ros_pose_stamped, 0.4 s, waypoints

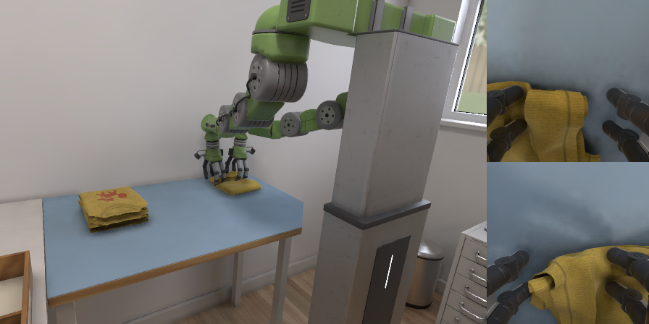R 669 -72 821, 0 8 -100, -100 0 0, 73, tips 18 -44 146, 18 45 146, -18 46 146, -18 -43 147. L 670 42 821, -1 -8 -100, 100 0 -1, 79, tips 18 45 147, 18 -50 147, -18 -50 146, -18 44 147. Base. Camera -511 676 1282, 80 -54 -27, -54 -84 7
right_pose: {position: {x: 0.6687, y: -0.0725, z: 0.8214}, orientation: {x: -0.705, y: 0.708, z: 0.029, w: 0.030}}
right_gripper: {position: 0.0733}
right_thumb: {thumb_x: 0.0181, thumb_y: -0.0440, thumb_z: 0.1463}
right_index: {index_x: 0.0184, index_y: 0.0453, index_z: 0.1463}
right_middle: {middle_x: -0.0184, middle_y: 0.0459, middle_z: 0.1463}
right_ring: {ring_x: -0.0184, ring_y: -0.0435, ring_z: 0.1467}
left_pose: {position: {x: 0.6695, y: 0.0424, z: 0.8211}, orientation: {x: 0.707, y: 0.706, z: -0.033, w: 0.027}}
left_gripper: {position: 0.0789}
left_thumb: {thumb_x: 0.0182, thumb_y: 0.0445, thumb_z: 0.1470}
left_index: {index_x: 0.0184, index_y: -0.0504, index_z: 0.1466}
left_middle: {middle_x: -0.0184, middle_y: -0.0498, middle_z: 0.1464}
left_ring: {ring_x: -0.0184, ring_y: 0.0444, ring_z: 0.1470}
base: {forward: 0.0000, left: 0.0000, turn_left: 0.000}

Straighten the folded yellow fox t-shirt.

right_pose: {position: {x: 0.6759, y: -0.0724, z: 0.8214}, orientation: {x: -0.706, y: 0.707, z: 0.022, w: 0.037}}
right_gripper: {position: 0.0863}
right_thumb: {thumb_x: 0.0181, thumb_y: -0.0513, thumb_z: 0.1463}
right_index: {index_x: 0.0184, index_y: 0.0530, index_z: 0.1463}
right_middle: {middle_x: -0.0184, middle_y: 0.0547, middle_z: 0.1471}
right_ring: {ring_x: -0.0184, ring_y: -0.0509, ring_z: 0.1467}
left_pose: {position: {x: 0.6784, y: 0.0414, z: 0.8191}, orientation: {x: 0.707, y: 0.706, z: -0.031, w: 0.028}}
left_gripper: {position: 0.0868}
left_thumb: {thumb_x: 0.0182, thumb_y: 0.0512, thumb_z: 0.1470}
left_index: {index_x: 0.0184, index_y: -0.0516, index_z: 0.1463}
left_middle: {middle_x: -0.0184, middle_y: -0.0557, middle_z: 0.1464}
left_ring: {ring_x: -0.0184, ring_y: 0.0509, ring_z: 0.1470}
base: {forward: 0.0001, left: 0.0007, turn_left: -0.001}
